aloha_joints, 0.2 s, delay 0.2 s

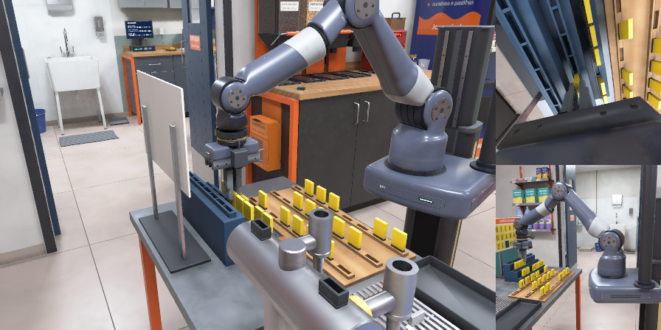R joints 20 51 64 0 64 -95, 585 -188 912, 0 0 -100, -97 26 0, 7. Torso joints 501. Base. Camera 1112 414 1281, -65 -68 -35, -72 69 -1
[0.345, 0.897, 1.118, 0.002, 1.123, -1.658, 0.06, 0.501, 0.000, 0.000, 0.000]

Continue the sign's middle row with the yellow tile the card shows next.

[0.346, 0.899, 1.119, 0.002, 1.121, -1.653, 0.18, 0.501, 0.000, 0.000, 0.000]
